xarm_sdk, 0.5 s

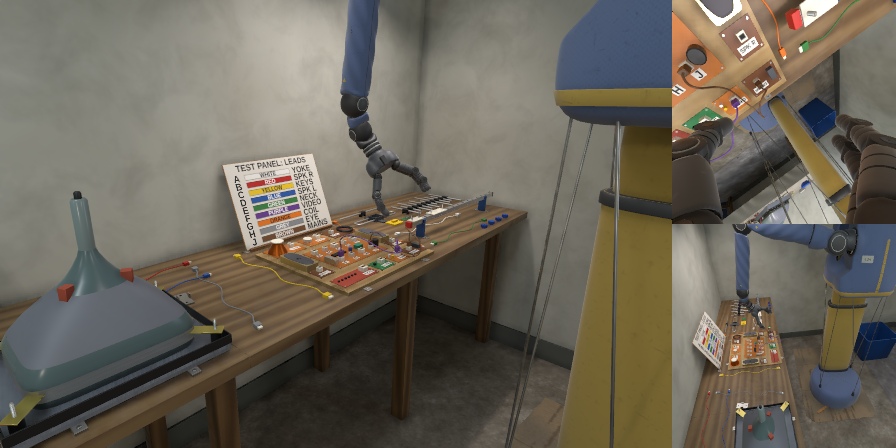R -49 -718 913, -26 56 -79, -82 30 48, 134, tips 0 -79 177, 15 78 179, -15 78 179. Base. Camera 960 195 1232, -59 -75 -29, -78 62 0
arm.set_servo_cartesian([-49.3, -717.7, 913.3, 148.7, 22.4, -123.2])
arm.set_gripper_position(750)
arm.move_thumb(0.0, -78.9, 176.8)
arm.move_index(15.2, 77.8, 178.8)
arm.move_middle(-15.2, 78.0, 178.6)
base.move(0.0, 0.0, 0.0)

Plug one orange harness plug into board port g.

arm.set_servo_cartesian([-93.5, -717.9, 912.1, 156.9, 3.0, -137.1])
arm.set_gripper_position(565)
arm.move_thumb(0.0, -65.6, 176.4)
arm.move_index(15.2, 56.5, 178.2)
arm.move_middle(-15.2, 55.6, 178.1)
base.move(0.1, 0.1, 0.0)
